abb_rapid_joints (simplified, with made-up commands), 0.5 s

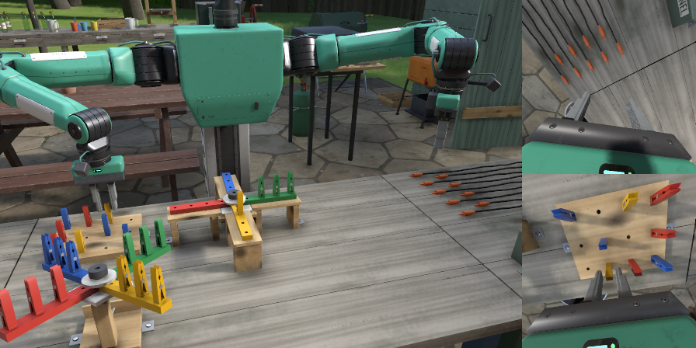R joints 106 76 -117 125 -94 78 48, 442 -381 67, 0 0 -100, 0 -100 0, 24. L joints 116 70 -111 101 -81 92 -99, 545 458 195, 0 0 -100, 78 -63 0, 68. Torso joints 570. Base. Camera 1353 -202 566, -87 21 -44, 24 97 -1
T_ROB_R: MoveAbsJ [105.7,76.5,-116.8,124.6,-93.8,78.3,47.8], v10, fine, tool0;
T_ROB_R: g_MoveTo 24.0;
T_ROB_L: MoveAbsJ [115.8,70.5,-110.9,101.1,-81.2,92.0,-99.5], v10, fine, tool0;
T_ROB_L: g_MoveTo 67.7;
Set_torso [570.4];
Set_base [0.0,0.0,0.0];

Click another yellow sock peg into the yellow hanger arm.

T_ROB_R: MoveAbsJ [104.6,76.2,-117.1,124.4,-94.7,77.2,48.0], v20, fine, tool0;
